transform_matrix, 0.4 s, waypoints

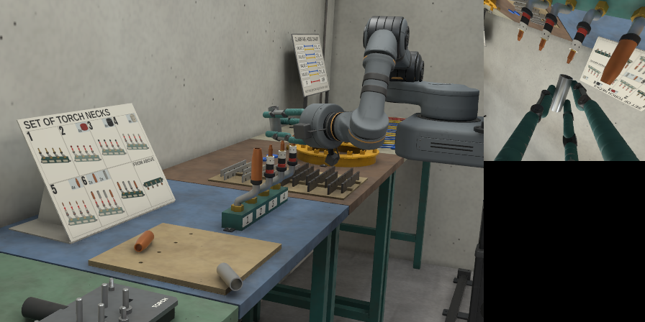R 440 218 245, 89 -45 -10, 9 39 -92, 39. Base. Camera -130 1659 475, 40 -89 -21, -91 -42 3
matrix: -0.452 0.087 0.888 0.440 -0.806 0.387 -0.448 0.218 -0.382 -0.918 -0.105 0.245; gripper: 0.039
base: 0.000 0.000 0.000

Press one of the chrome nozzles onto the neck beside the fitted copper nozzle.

matrix: -0.398 0.220 0.891 0.458 -0.772 0.445 -0.455 0.203 -0.496 -0.868 -0.007 0.232; gripper: 0.030
